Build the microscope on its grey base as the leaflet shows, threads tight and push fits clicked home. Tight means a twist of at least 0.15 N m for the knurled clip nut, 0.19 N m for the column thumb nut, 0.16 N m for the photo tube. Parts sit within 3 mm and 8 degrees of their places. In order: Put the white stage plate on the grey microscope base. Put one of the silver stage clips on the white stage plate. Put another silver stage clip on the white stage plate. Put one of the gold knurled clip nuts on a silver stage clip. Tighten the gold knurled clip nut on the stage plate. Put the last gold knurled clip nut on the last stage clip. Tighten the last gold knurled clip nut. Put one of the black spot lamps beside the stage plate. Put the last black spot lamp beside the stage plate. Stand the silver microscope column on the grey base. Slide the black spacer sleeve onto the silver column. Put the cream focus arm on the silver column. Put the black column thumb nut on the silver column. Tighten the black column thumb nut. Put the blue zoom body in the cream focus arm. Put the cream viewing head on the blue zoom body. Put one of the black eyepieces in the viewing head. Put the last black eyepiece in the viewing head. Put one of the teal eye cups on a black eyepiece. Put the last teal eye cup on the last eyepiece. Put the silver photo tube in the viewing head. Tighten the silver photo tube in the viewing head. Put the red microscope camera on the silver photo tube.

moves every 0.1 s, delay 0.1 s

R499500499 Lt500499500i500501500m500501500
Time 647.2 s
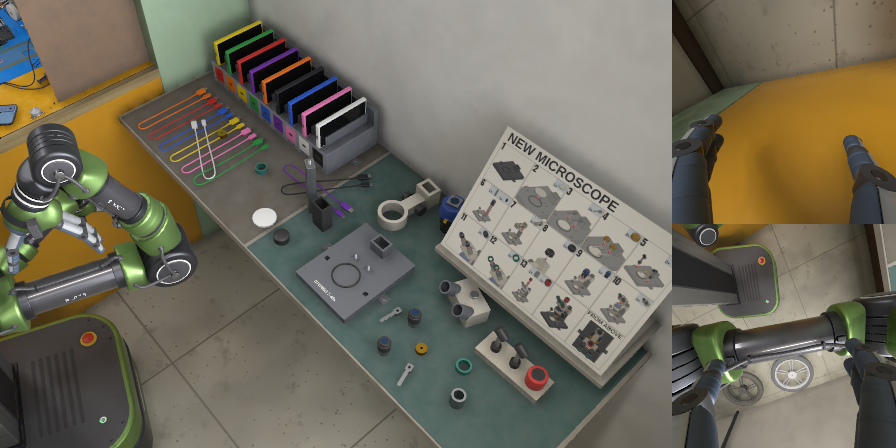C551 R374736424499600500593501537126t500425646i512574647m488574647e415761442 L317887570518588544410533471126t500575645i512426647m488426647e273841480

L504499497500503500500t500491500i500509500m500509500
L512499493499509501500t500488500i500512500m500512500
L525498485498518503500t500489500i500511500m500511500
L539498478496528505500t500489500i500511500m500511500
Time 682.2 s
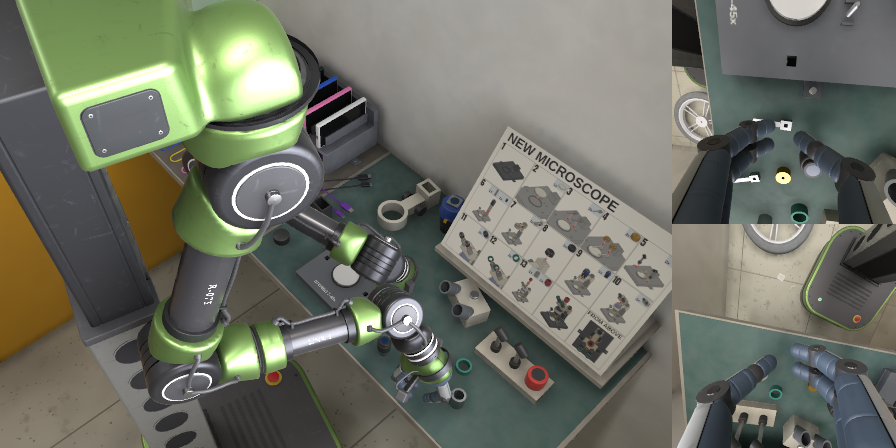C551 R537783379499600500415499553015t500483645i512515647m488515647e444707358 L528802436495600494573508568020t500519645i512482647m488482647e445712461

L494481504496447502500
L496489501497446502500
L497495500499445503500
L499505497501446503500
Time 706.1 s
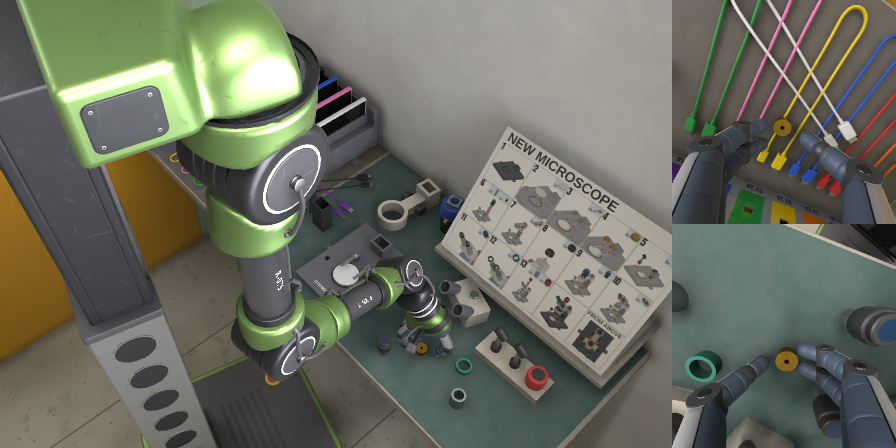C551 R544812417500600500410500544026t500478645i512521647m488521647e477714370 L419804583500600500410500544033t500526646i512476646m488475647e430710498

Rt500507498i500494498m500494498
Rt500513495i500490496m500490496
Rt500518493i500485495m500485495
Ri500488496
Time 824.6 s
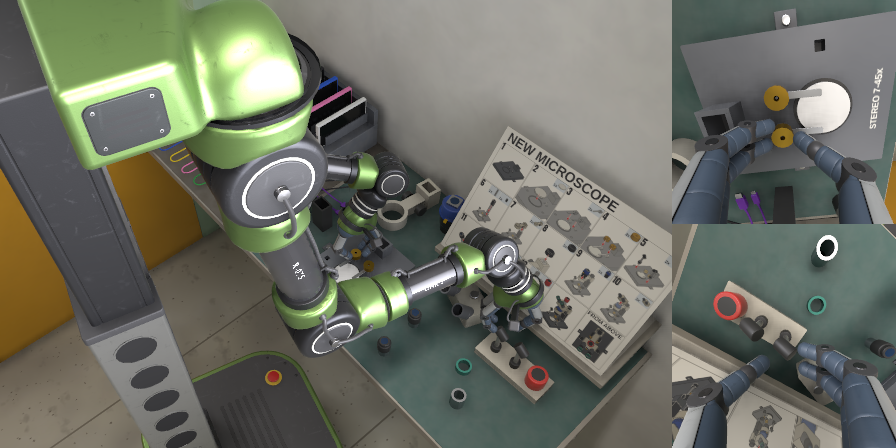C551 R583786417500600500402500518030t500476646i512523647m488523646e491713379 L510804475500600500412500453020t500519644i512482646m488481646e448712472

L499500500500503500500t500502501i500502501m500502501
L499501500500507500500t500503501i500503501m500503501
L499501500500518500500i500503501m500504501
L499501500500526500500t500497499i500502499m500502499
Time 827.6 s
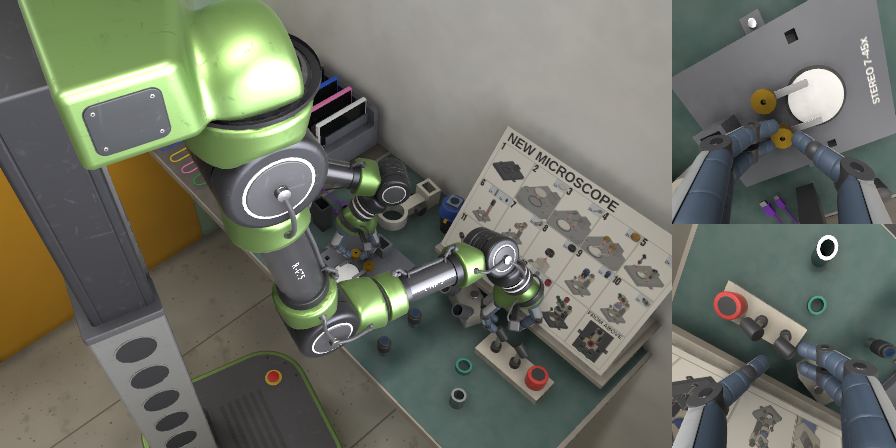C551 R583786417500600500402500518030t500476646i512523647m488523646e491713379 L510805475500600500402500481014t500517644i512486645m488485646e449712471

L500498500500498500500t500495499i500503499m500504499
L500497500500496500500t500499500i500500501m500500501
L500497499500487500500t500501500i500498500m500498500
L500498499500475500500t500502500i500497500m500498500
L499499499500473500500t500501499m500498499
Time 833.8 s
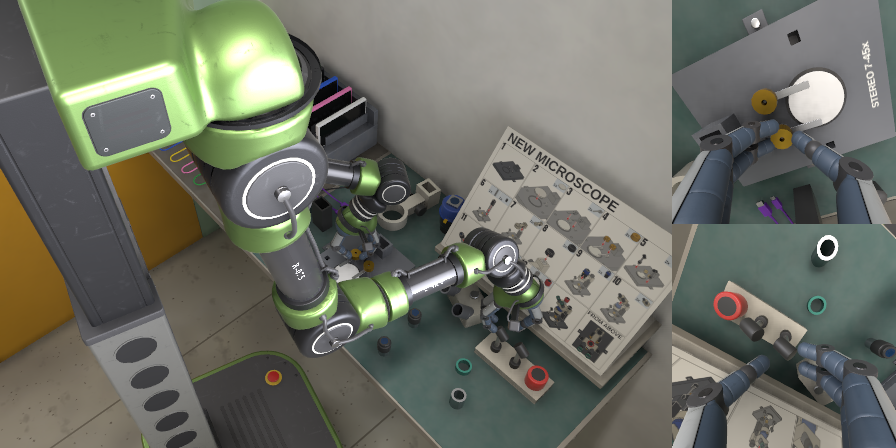C551 R583786417500600500402500518030t500476646i512523647m488523646e491713379 L510805475500600500402500479014t500517645i512486645m488484646e449712472

hold
L500497500500497500500t500492497i500504499m500507498
L500496500500492500500t500501500i500501500m500501500
L500495500500477500500t500501500i500499500m500499500
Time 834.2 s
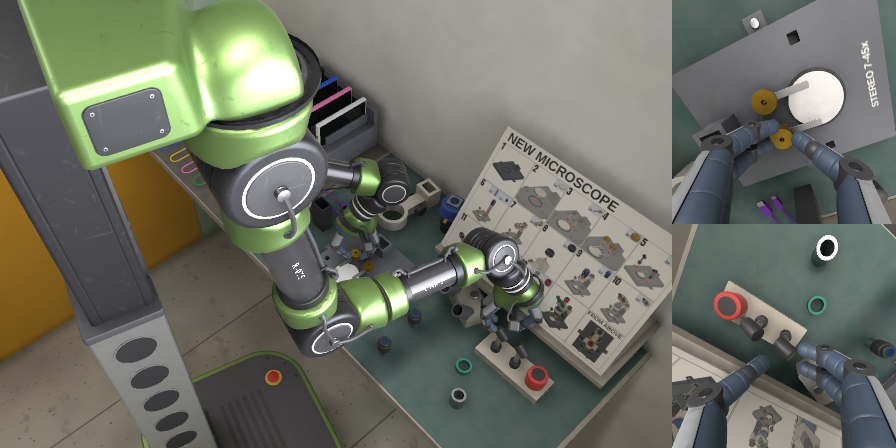C551 R583786417500600500402500518030t500476646i512523647m488523646e491713379 L510805475500600500403500476016t500518645i512486646m488483647e449712472

L500495500500460500500t500502500i500497500m500497500
L499496499500446500500t500501500
L499497499500437500500
L499498499500433500500t500502500i500497500m500498500
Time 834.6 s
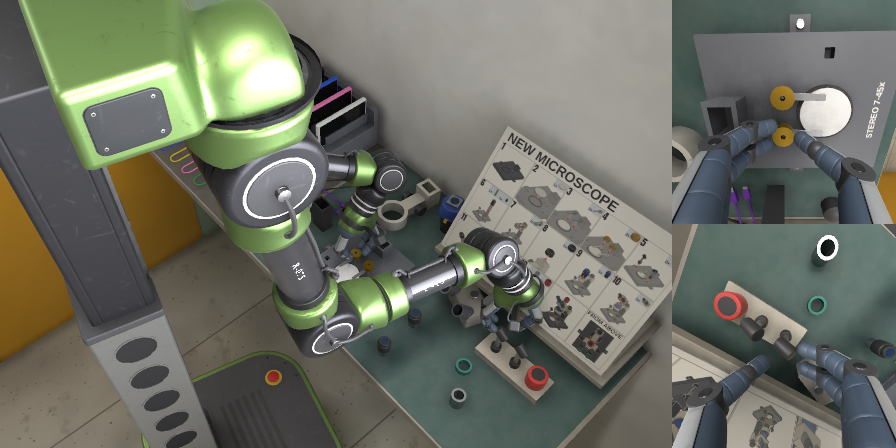C551 R583786417500600500402500518030t500476646i512523647m488523646e491713379 L510803475500600501423501436020t500519645i512484646m488481647e447712472

L500498499500431500500i500496500
L500499499500430500500t500502500i500497501
L500499499499430499500i500498501
L499500500500430499500
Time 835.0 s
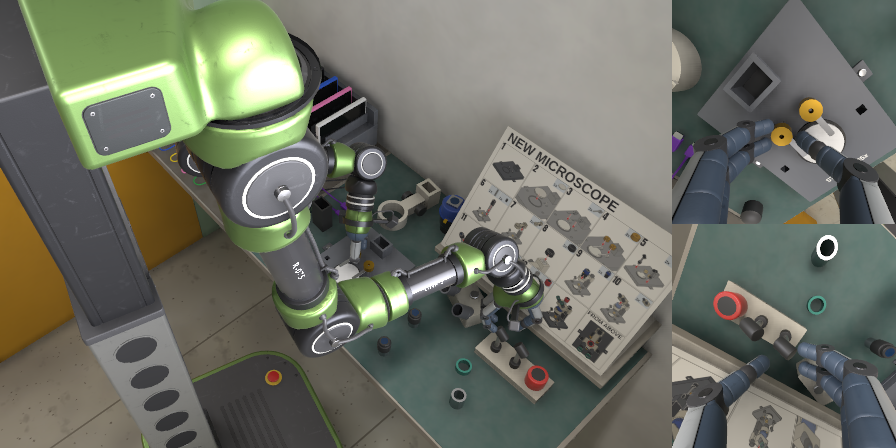C551 R583786417500600500402500518030t500476646i512523647m488523646e491713379 L511803475499600501494501400025t500521645i512480646m488480647e436714472

L499500500500430499500i500499500
L500500500500430499500
L500501500500432499500
L500502500500439499500
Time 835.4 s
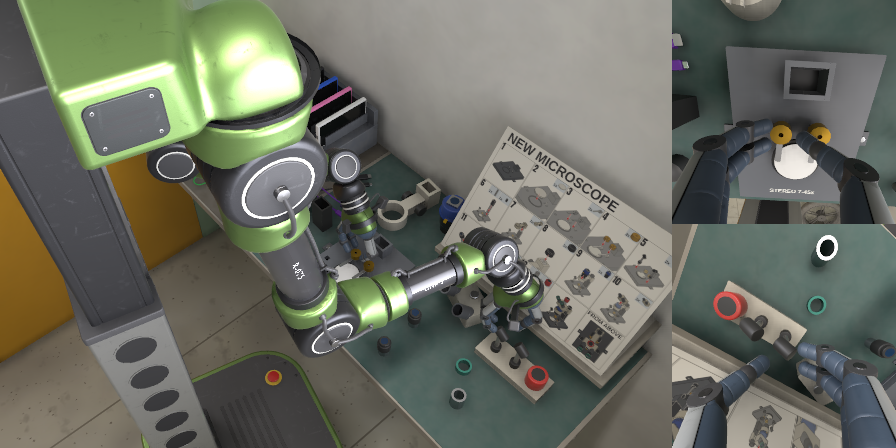C551 R583786417500600500402500518030t500476646i512523647m488523646e492713379 L511803475498600500577502436025t500522645i512479646m488479647e421714468

L500502500500447499500
L500502500501454499500
L501501500501468498500
L501501499500482498500
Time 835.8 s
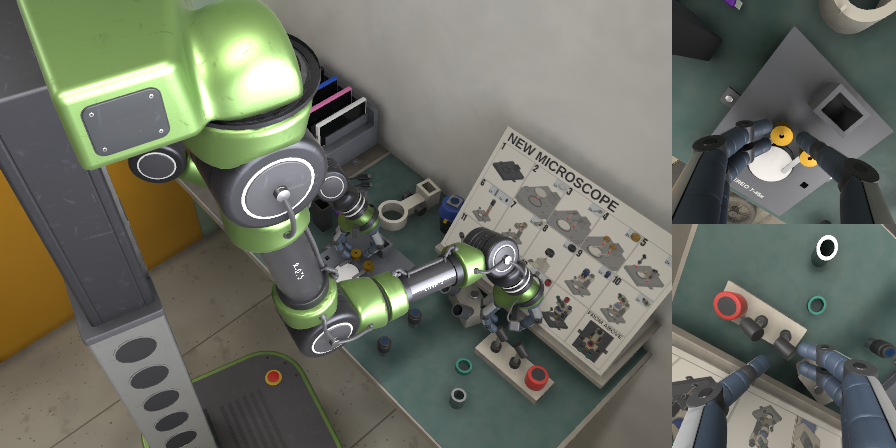C551 R583786417500600500402500518030t500476646i512523647m488523646e492713379 L511804475499600500599501487026t500522645i512479646m488479647e416713468

L500500499
hold
hold
hold
L499500500500503500500t500496500i500505500m500505500
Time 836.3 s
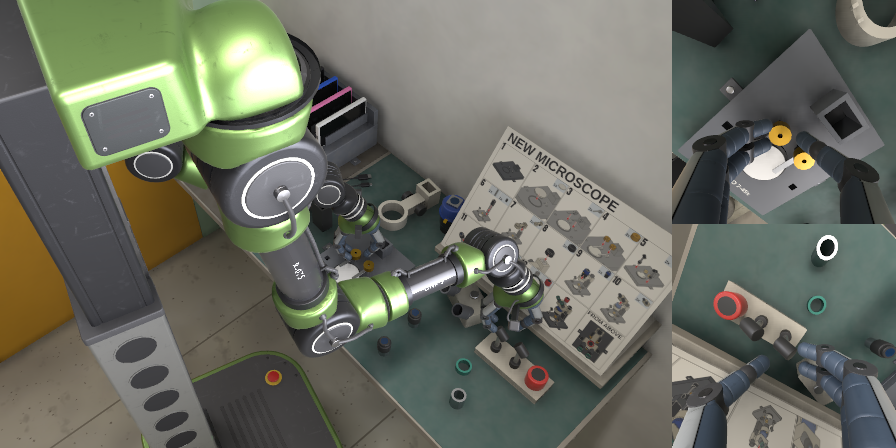C551 R583786417500600500402500518030t500476646i512523647m488523646e492713379 L511804475500600500600500493026t500522645i512479646m488479647e415713468

L499501500500508500500
L499501499500520501500t500496500i500505500m500505500
L499501499500532500500t500496501i500499500m500501500
L500500499500544500500t500499499i500502499m500502499
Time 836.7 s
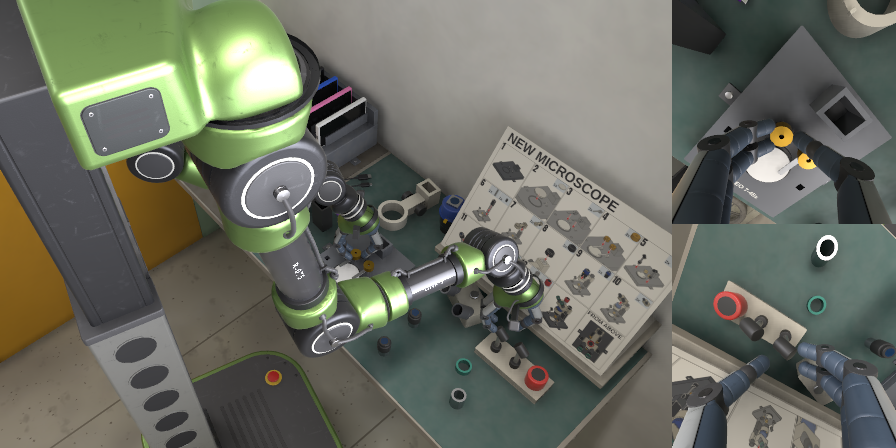C551 R583786417500600500402500518030t500476646i512523647m488523646e492713379 L511805475499600500598501479018t500518645i512482647m488484647e416713468

L500500499500556499500t500492496i500508497m500506497
L500499499500564499500t500486493i500513495m500512495
L500499499499569499500t500483492i500514495m500513495
L500498499498558499500t500484493
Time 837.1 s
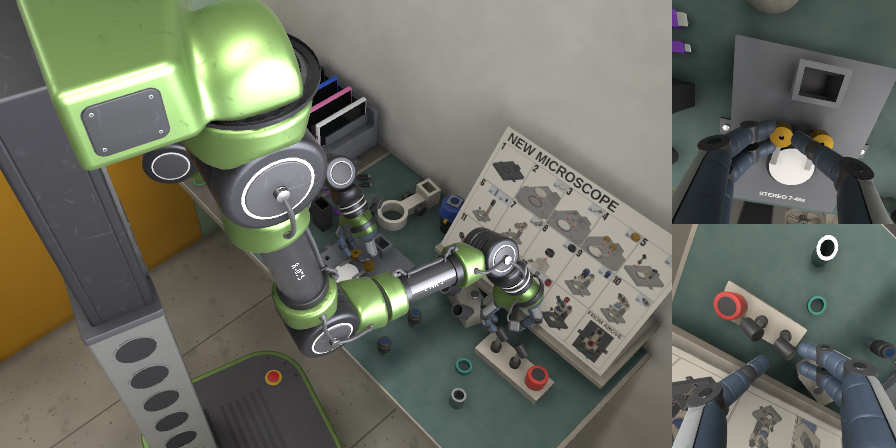C551 R583786417500600500402500518030t500476646i512523647m488523646e492713379 L510805475499600501565502424014t500516644i512484646m488485645e421714468

L501498499498536500500t500485494
L501498499499516500500m500513495
Lt500486494
L501498500
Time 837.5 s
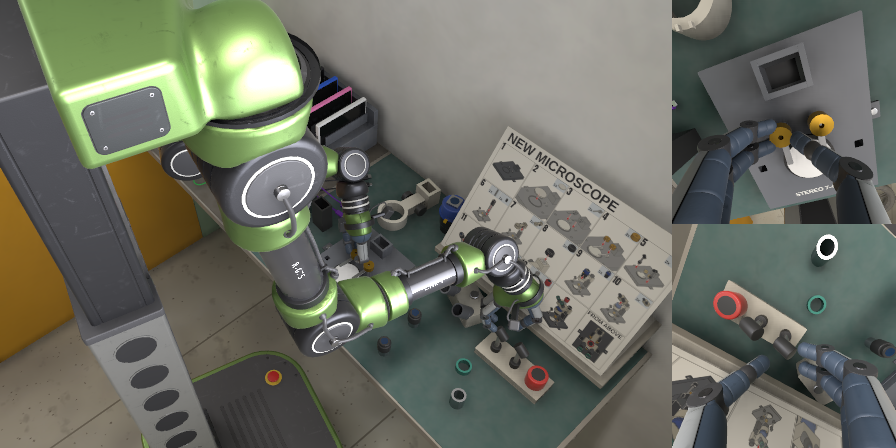C551 R583786417500600500402500518030t500476646i512523647m488523646e492713379 L510805475500600500529500404014t500515644i512483646m488485646e429714470

hold
L500499499
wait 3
L500499499t500488495i500512496m500512496
Lt500495498i500505498m500505498
Lt500501500i500499500m500499500
Lt500502500i500498500m500498500
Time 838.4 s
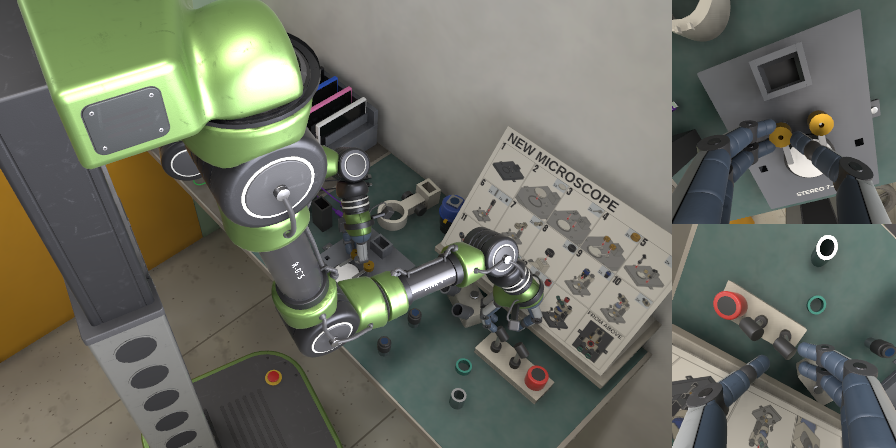C551 R583786417500600500402500518030t500476646i512523647m488523646e492713379 L510805475500600500529500404015t500515644i512483646m488484646e429714470

hold
hold
hold
L500500500500495500500
L501500501500489500500
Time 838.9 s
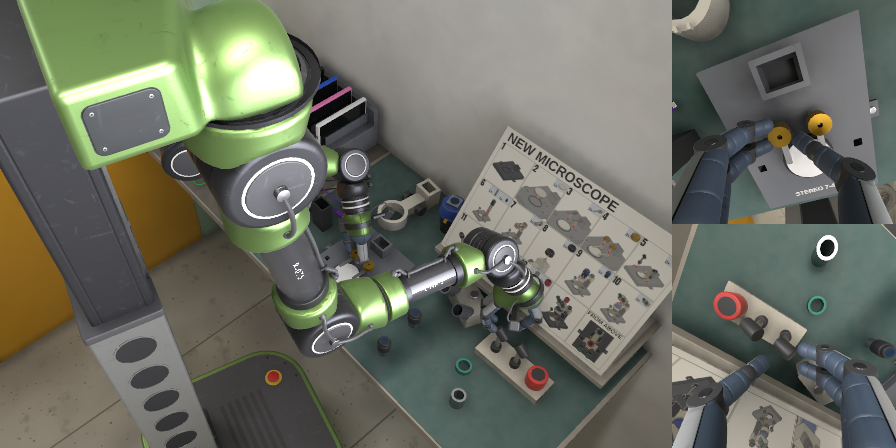C551 R583786417500600500402500518030t500476646i512523647m488523646e492713379 L510805474500600500529500404019t500517644i512480646m488482646e429714470

L501500501500488500500
L501500500
Lm500502499
hold
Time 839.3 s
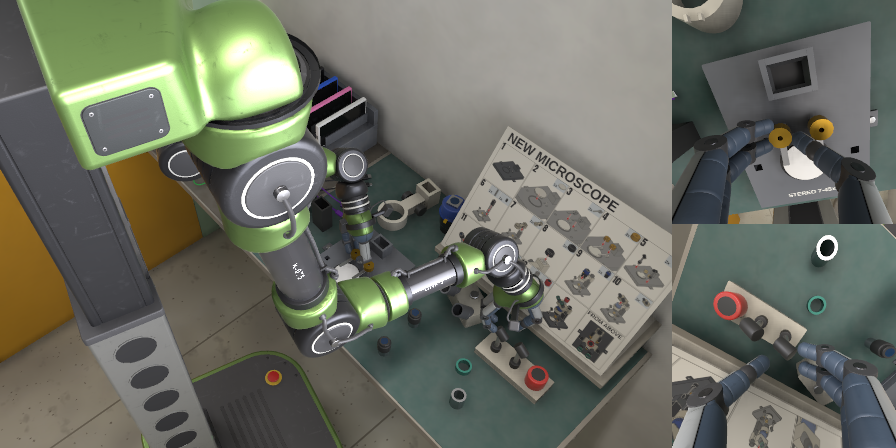C551 R583786417500600500402500518030t500476646i512523647m488523646e492713379 L511805475500600500539500408019t500517644i512481646m488482646e428714470

hold
Lt500499502i500504501m500499501
Lm500498501
Lt500498501i500501500
Lt500499500i500502499m500501500
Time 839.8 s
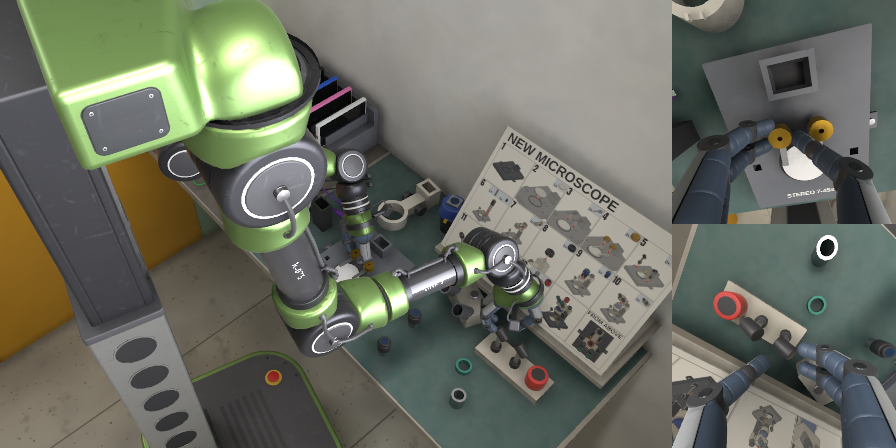C551 R583786417500600500402500518030t500476646i512523647m488523646e492713379 L511805475500600500540500408018t500516645i512482647m488480647e428714470

Lt500493497i500508497m500508498
Lt500484492i500515494m500515495
Lt500478488i500520491m500520492
Lt500481490i500518493m500517493
L499499500500502500500t500486494i500513495m500513495
L499499500500507500500
